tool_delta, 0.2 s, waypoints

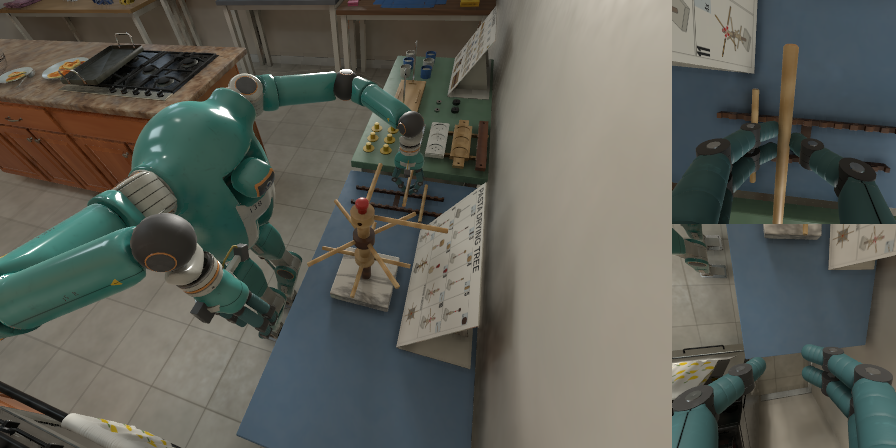R -199 523 217, 17 98 -5, 94 -18 -30, 34, tips 0 -26 146, 12 25 146, -12 25 147. L 167 766 770, 2 100 -8, -96 4 27, 7, tips 0 12 145, 12 -11 147, -12 -12 147. Base. Camera 902, -8 77 63, 100 10 0

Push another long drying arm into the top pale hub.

R500500500500500500499t500500500i500500500m500499500 L534498445502504499493t500488495i500509496m500509497
